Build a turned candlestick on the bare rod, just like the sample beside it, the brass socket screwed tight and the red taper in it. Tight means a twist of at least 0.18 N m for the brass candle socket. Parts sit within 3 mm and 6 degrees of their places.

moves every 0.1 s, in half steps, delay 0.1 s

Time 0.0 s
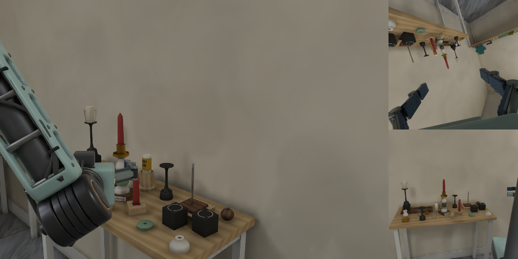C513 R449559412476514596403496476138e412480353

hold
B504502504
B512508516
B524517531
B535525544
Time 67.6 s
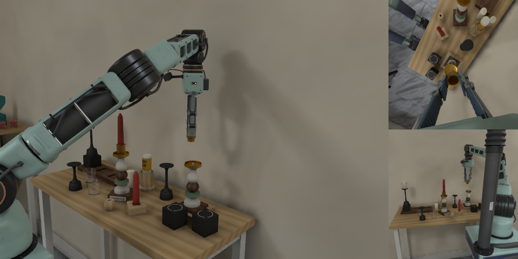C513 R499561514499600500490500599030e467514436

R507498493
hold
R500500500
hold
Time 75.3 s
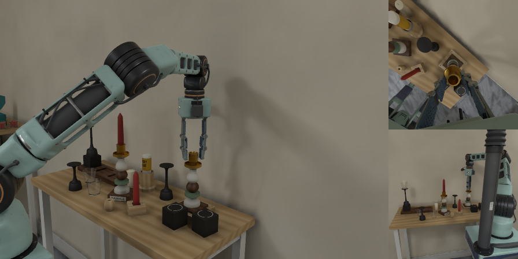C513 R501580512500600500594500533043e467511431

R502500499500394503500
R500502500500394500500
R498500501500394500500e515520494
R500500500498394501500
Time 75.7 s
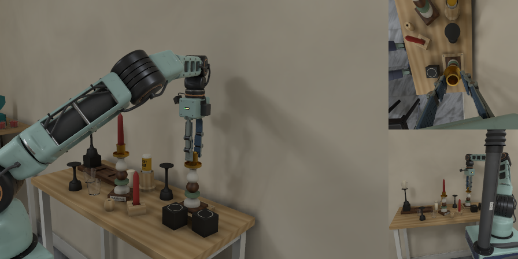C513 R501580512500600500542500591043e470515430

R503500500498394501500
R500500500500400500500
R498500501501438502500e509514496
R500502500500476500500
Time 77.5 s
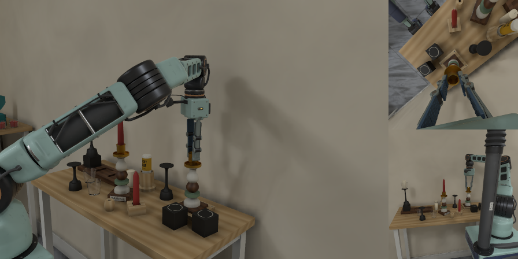C513 R501580512500600500469500595030e473519429

R498500501500606500500
R498500501502608499500
R498502501500606497500e486484505
R498502501499608498500
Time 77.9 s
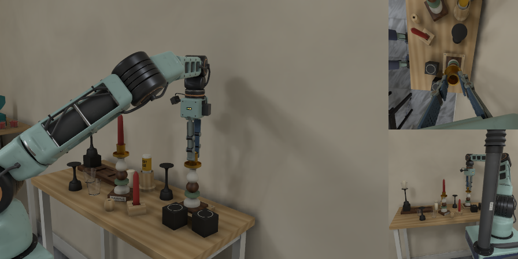C513 R501580512500600500546500589030e470515430

R500502500502608499500
R502502499502608499500
R501502502499606498500e486486508
R500502503499606498500
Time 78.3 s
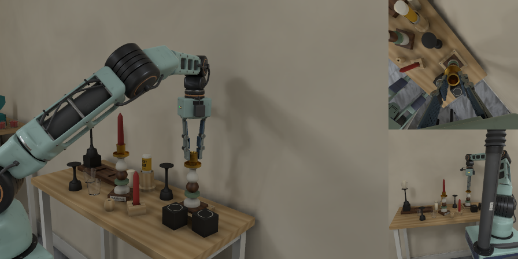C513 R501580512499600500596500529030e467511431

R500502500500606497500
R502502499500608497500
R500502500499606498500e484490509
R501502502499608498500
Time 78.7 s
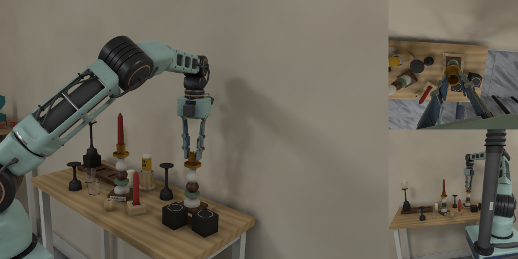C513 R501580512499600500588501452030e463507433

R500502500499608498500
R500502500499608498500
R500502500499606498500e482488510
R500502500498606497500
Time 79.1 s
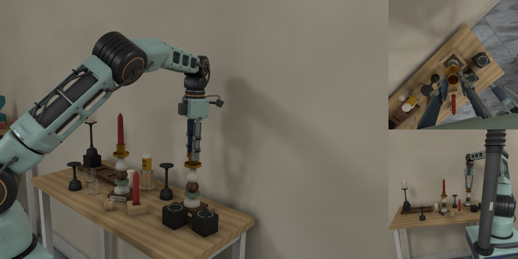C513 R501581512499600500527501404030e459505435

R500502500498606497500
R502502499499606498500e484492512
R502502499499608498500
R500502500499608498500
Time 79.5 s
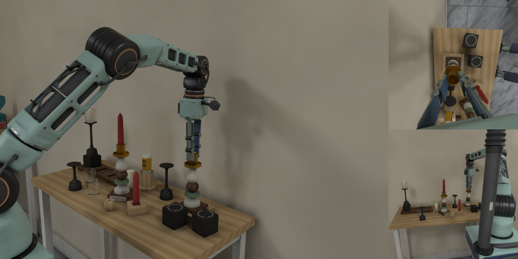C513 R501581512500600501450500413030e455502437

R500502500497606500500e485496513
R500502500497606500500
R499502498499600498500
R499500498499564498500
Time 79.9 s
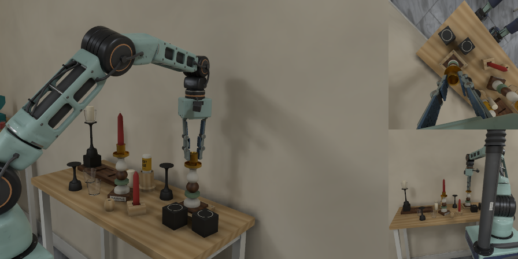C513 R501581512500600500403500475030e452501440

R499500498497524500513
hold
hold
R500500500500498500500
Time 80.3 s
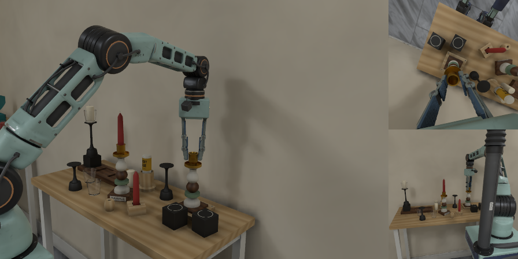C513 R501581512500600500400500504039e450501441

R501500502500492500500
R500500500500456500500
R500500500501416502500e517506486
R500500500501396502500
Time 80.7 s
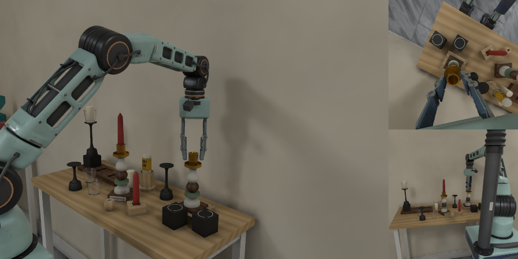C513 R501581512500600499400500490043e450501441

R502500499500392503500
R498500501498392501500
R501500502500394500500e520510486
R500500500501394502500
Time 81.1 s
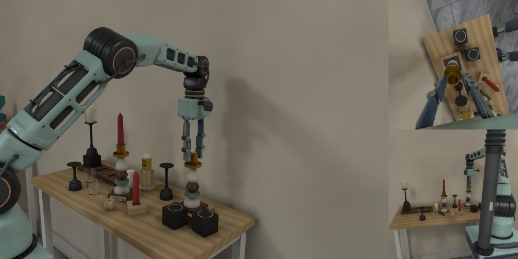C513 R501581512500600500437500422043e454502438

R502502499500394503500
R500502500498392501500
R498500501500394500500e521512488
R500500500501394502500
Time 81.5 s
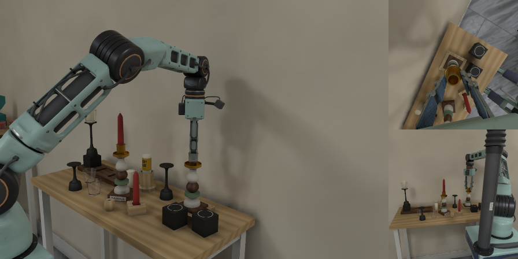C513 R501581512500600500511500401043e458505436

R502500499500394503500
R500500500498392501500
R500500500500394500500e520514491
R500500500500394500500
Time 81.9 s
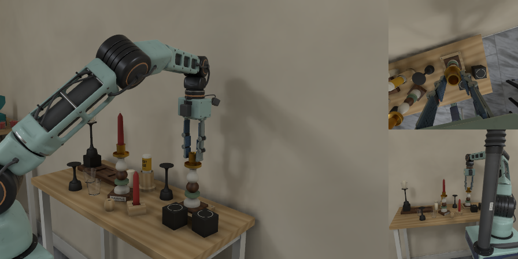C513 R501581512500600500579500439043e462507433

R500502500498392501500
R498500501498394501500
R501500502500394503500e520520493
R500500500500394503500
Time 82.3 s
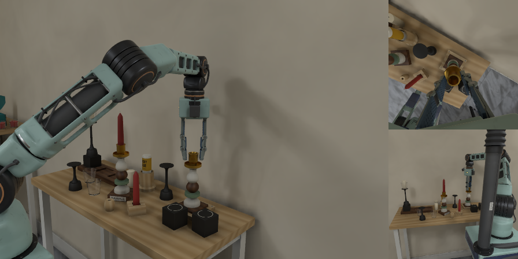C513 R501581512500600500599500514043e466510431

R500502500500392500500e520520491
R498500501500394500500
R500500500498394501500
R500500500498394501500
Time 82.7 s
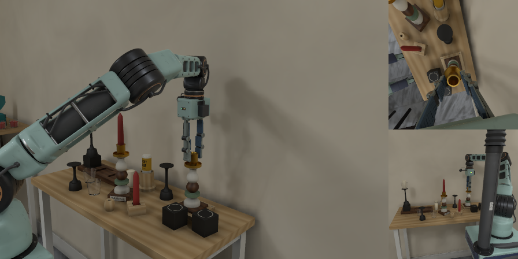C513 R501581512500600500559500581043e470515430

R500500500498392501500e517522496
R500500500501392502500
R500502500500402503500
R500500500500438500500
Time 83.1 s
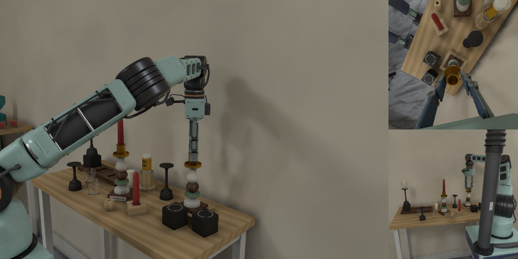C513 R501581512500600500484500599043e473519429

R501500502500478500500
hold
R500500500500500500500
hold
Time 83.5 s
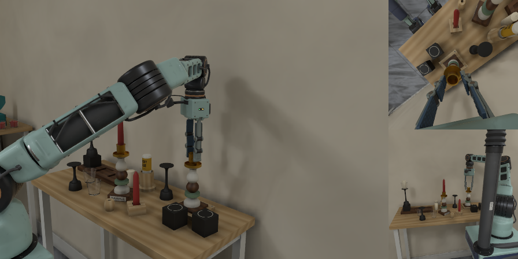C513 R501581512500600500457500590043e474520429

R500500500500500500460
R500500500500500500460
R500500500500500500460
R500500500500500500463
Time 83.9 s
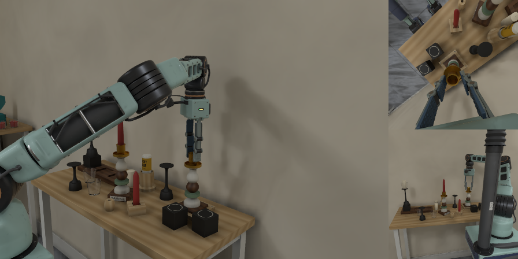C513 R501581512500600500457500590037e474520429

hold
hold
hold
hold
R500500500500544500500e496496501
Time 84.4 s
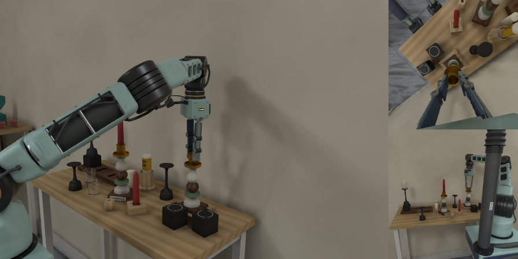C513 R501581512500600500457500590030e474520429

R500500500500590500500
R498500501499606498500e488486504
R498500501500606497500
R500500500500608497500
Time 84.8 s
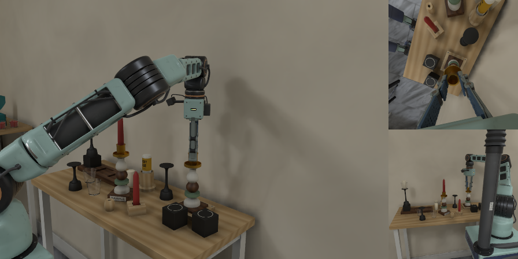C513 R501581512500600500517500599030e472518429

R500500500502608499500
R500500500500606500500e485484506
R500500500499608498500
R500500500500608497500
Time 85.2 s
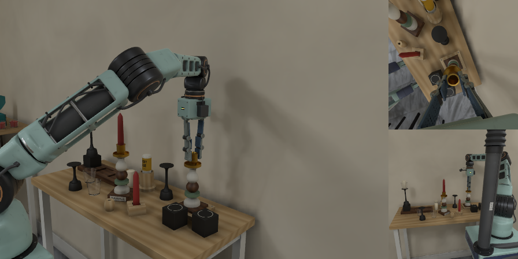C513 R501581512499600500583501556030e469514430

R500500500500606497500e486484505
R500500500499606498500
R500500500499606498500
R500500500500608497500
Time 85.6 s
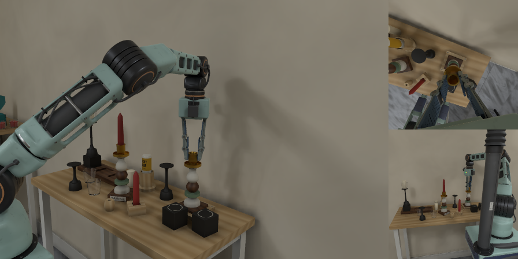C513 R501581512499600500598501480030e465510432

R500500500500608497500e484486509
R502500499499606498500
R502500499499606498500
R500500500499608498500
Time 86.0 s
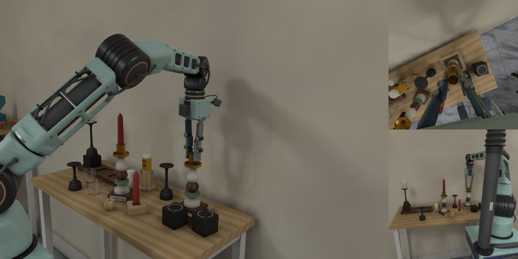C513 R501581512499600500555501416030e462507433

R500500500498608497500
R500500500498606497500e484490512
R500500500499606498500
R500500497499608498500
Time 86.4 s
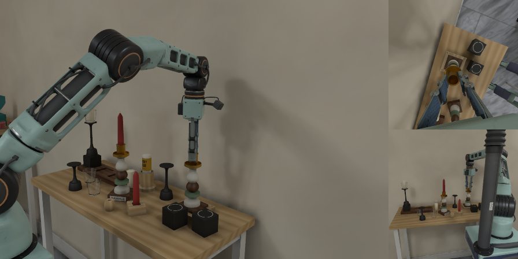C513 R501581512500600500478500403030e457504436

R499500498499606498500
R500500500497606500500
R500500500497608500500e488498514
R499500498499608498500
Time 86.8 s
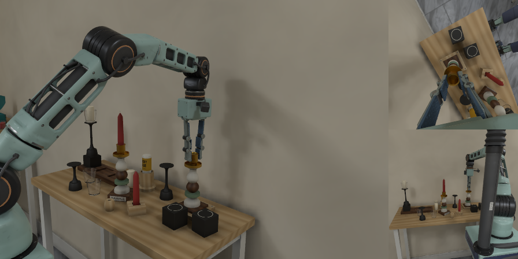C513 R501581512500600500414500448030e453502439

R499500498499600498500
R500500500499562498500
R500500500498522501513
hold
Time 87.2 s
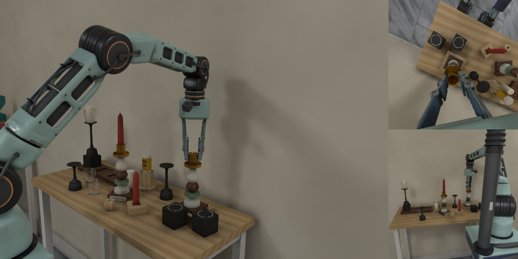C513 R501581512500600500400500503030e451501440

hold
R500500500499498498500
R500500500499492498500
R500500500500456500500
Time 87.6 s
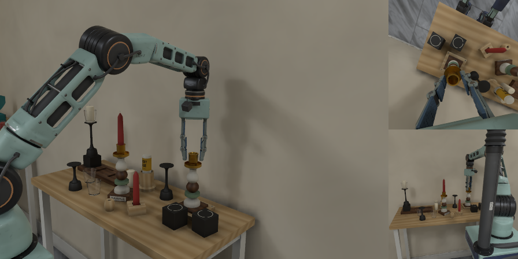C513 R501581512500600500400500503043e451501441

R500500500501416502500
R500502500501396502500e520508486
R500500500498392501500
R500500500498392501500
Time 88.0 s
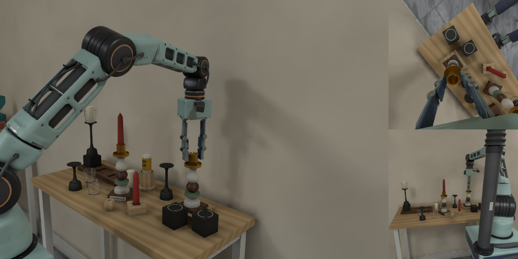C513 R501581512500600500417500445043e453502439

R500500500501394502500e520508486
R500500500501394502500
R502500499500392500500
R500500500498392501500e519514489
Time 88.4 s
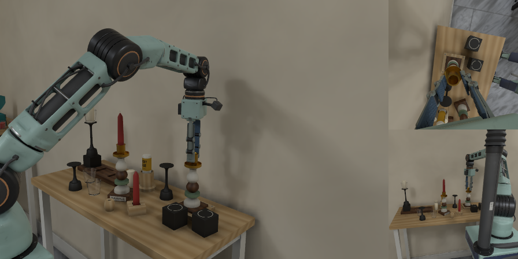C513 R501581512500600500481500402043e457503436

R500500500498392501500
R501500502500394503500
R498500501500392503500e521514488
R500502500500394500500
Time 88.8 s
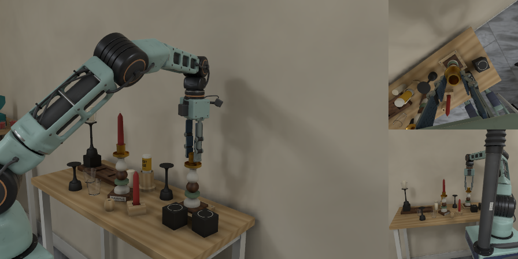C513 R501581512500600500557500418043e460506434

R500502500500394500500
R498500501500392503500e519518492
R500500500500394503500
R502500499498394501500
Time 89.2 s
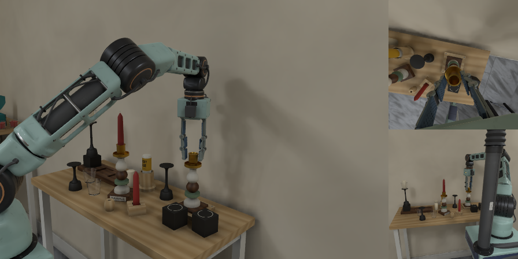C513 R501581512500600500599500484043e464509432

R500500500500394500500e519520492
R500500500500392500500
R502500499498394501500
R498498501498394501500
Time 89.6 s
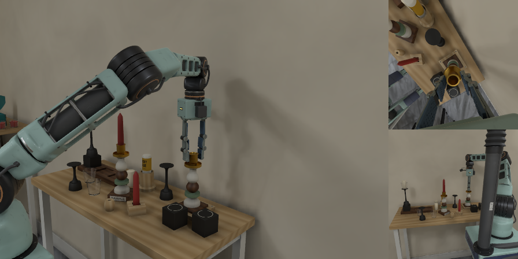C513 R501581512500600500580500560043e468513430

R500502503500394503500e518522495
R502502499501392502500
R502500499500394500500
R498498501500394500500e516522498
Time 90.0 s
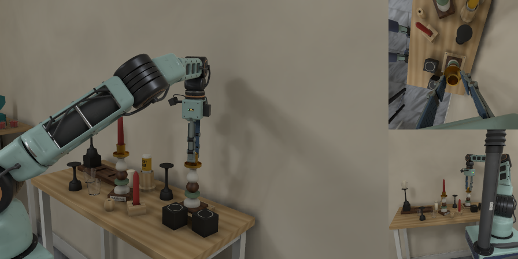C513 R501581512500600500514500599043e472517429

R498500501498400501500
R502502499498438501500
R500500500500476500500
hold
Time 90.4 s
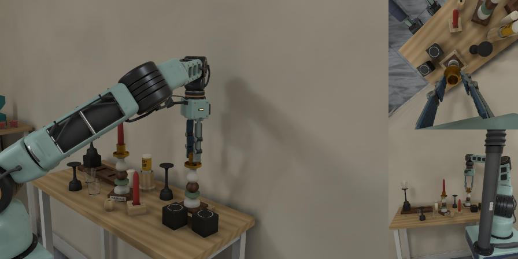C513 R501581512500600500458500591043e474520429

hold
R500500500500502500460
R500500500500500500460
R500500500500500500460
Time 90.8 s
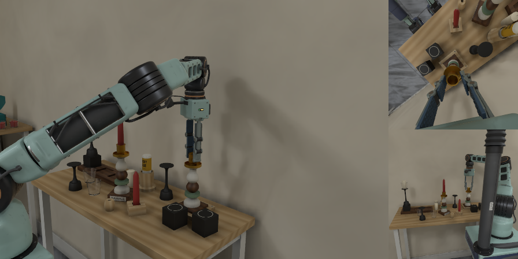C513 R501581512500600500457500590037e474520429

hold
hold
hold
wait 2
R500500500500544500500
